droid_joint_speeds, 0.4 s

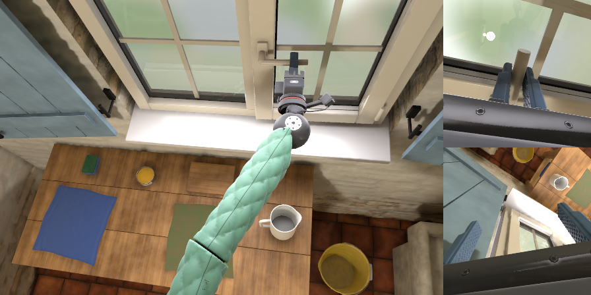R joints 9 142 14 93 144 -105 13, 523 -491 1869, 0 0 -100, 0 100 0, 110. L joints 109 7 -97 80 -163 29 3, 935 -339 1668, 73 -68 0, 0 0 -100, 17. Torso joints 945. Camera 529 90 2428, 39 -16 -91, -60 -79 -12

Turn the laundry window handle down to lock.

[-0.01, 0.00, 0.00, -0.01, 0.00, 0.00, 0.00, 0.00, -0.08, -0.01, 0.10, -0.06, 0.07, -0.05, -0.18, 1.00, 0.000]
